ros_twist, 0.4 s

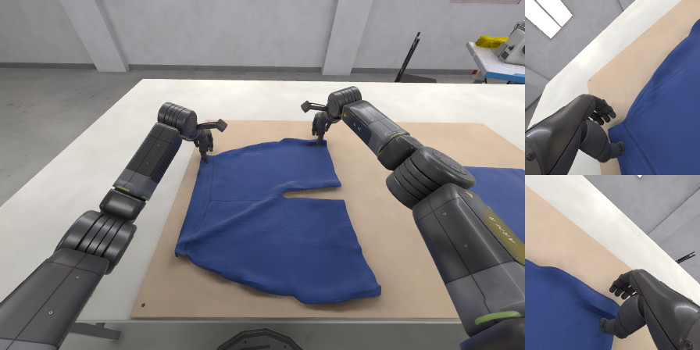R 764 -296 32, 0 0 -100, 99 -11 0, 51, tips 15 14 124, 21 80 125, 4 80 126, -13 80 122, -27 83 109. L 706 122 27, -1 0 -100, -99 11 1, 47, tips 15 -16 125, 21 -78 126, 4 -78 125, -12 -78 122, -27 -80 109. Base. Head -6 38. Camera 149 -10 481, 69 -8 -72, -10 -99 1

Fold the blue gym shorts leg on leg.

right_twist: {linear: {x: 0.000, y: -0.001, z: -0.038}, angular: {x: 0.00, y: 0.00, z: 0.00}}
right_gripper: {position: 0.052}
right_thumb: {thumb_x: 0.000, thumb_y: 0.000, thumb_z: 0.000}
right_index: {index_x: 0.000, index_y: 0.000, index_z: 0.000}
right_middle: {middle_x: 0.000, middle_y: 0.000, middle_z: 0.000}
right_ring: {ring_x: 0.000, ring_y: 0.000, ring_z: 0.000}
right_little: {little_x: 0.000, little_y: 0.000, little_z: 0.000}
left_twist: {linear: {x: -0.001, y: -0.002, z: -0.038}, angular: {x: 0.00, y: 0.00, z: 0.00}}
left_gripper: {position: 0.047}
left_thumb: {thumb_x: 0.000, thumb_y: 0.000, thumb_z: 0.000}
left_index: {index_x: 0.000, index_y: 0.000, index_z: 0.000}
left_middle: {middle_x: 0.000, middle_y: 0.000, middle_z: 0.000}
left_ring: {ring_x: 0.000, ring_y: 0.000, ring_z: 0.000}
left_little: {little_x: 0.000, little_y: 0.000, little_z: 0.000}
cmd_vel: {linear: {x: 0.000, y: 0.000}, angular: {z: 0.000}}
head: {pan: 0.00, tilt: 0.00}
